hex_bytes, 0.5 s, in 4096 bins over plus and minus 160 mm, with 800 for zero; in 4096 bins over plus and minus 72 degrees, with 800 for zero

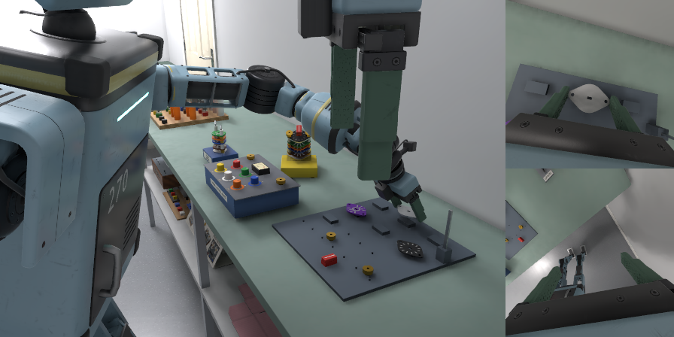R 78 106 326, 0 100 0, -2 0 -100, 110. L 358 497 926, 47 86 19, 39 -1 -92, 74. Base. Camera 547, -2 37 93, 100 4 0

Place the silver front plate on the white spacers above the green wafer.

8008008008008008000008597FF7588008008005C9800800800
